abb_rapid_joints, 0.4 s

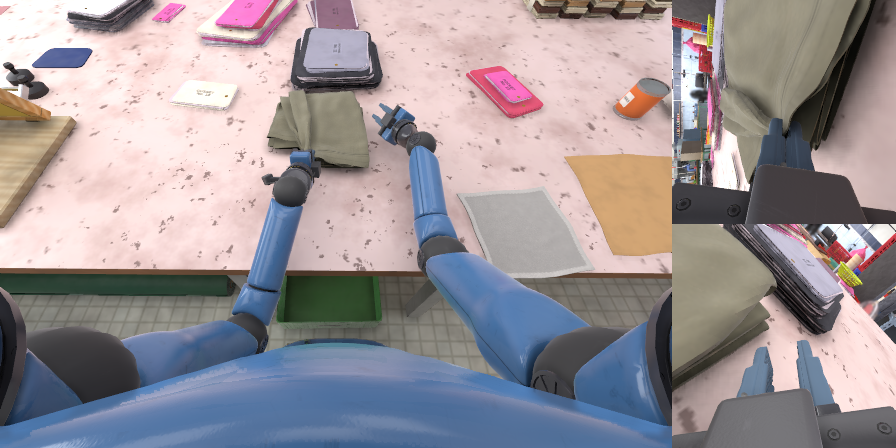R joints 1 34 62 49 -31 -100, 834 -141 71, 90 37 -24, 42 -53 74, 26. L joints -16 10 104 -11 -49 -75, 667 76 56, 90 -12 -42, -42 -2 -91, 5. Torso joints 491. Base. Head 0 60. Camera 97 0 651, 50 0 -87, 0 -100 0
T_ROB_R: MoveAbsJ [0.8,34.2,62.1,48.6,-30.6,-99.7], vmax, fine, tool0;
T_ROB_R: g_MoveTo 26.1;
T_ROB_L: MoveAbsJ [-16.4,9.6,104.3,-10.7,-49.3,-74.8], vmax, fine, tool0;
T_ROB_L: g_MoveTo 5.1;
Set_torso [490.9];
Set_base [0.0,0.0,0.0];
Set_head [0.0,60.1];

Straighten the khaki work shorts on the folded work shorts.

T_ROB_R: MoveAbsJ [0.8,34.2,62.0,48.6,-30.6,-99.8], vmax, fine, tool0;
T_ROB_L: MoveAbsJ [-16.4,9.9,105.1,-10.6,-50.3,-75.1], vmax, fine, tool0;
T_ROB_L: g_MoveTo 30.1;
Set_base [0.1,0.0,0.0];
Set_head [-0.1,60.1];
